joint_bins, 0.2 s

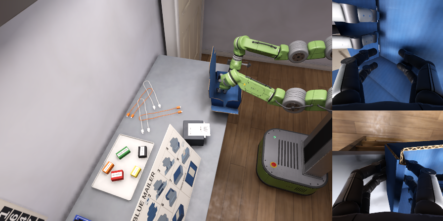R joints -4 5 58 40 53 -119 -48, 586 -110 17, 8 21 -97, -9 97 21, 25, tips 18 -8 143, 18 33 146, -18 32 146, -18 -8 143. L joints -10 14 37 52 59 -96 -40, 640 -24 38, 27 -54 -80, -9 81 -58, 46, tips 18 31 147, 18 -31 147, -18 -32 147, -18 31 147. Torso joints 681. Base. Camera 579 966 1036, 27 -55 -79, -94 -32 -9

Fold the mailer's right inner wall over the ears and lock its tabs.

128 127 129 129 128 128 128 21 128 128 128 128 128 128 128 128 128 128 128 128 129 122 145 133 131 103 145 78 128 126 128 128 128 128 128 128 128 128 128 128 128 128 128 128
